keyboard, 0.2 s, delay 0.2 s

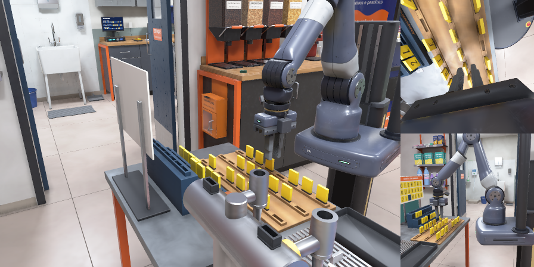R 198 366 797, 0 100 0, 88 0 48, 20. Base. Camera 1281, 0 35 94, 100 1 0

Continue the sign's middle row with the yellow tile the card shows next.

> d21 f10 w3
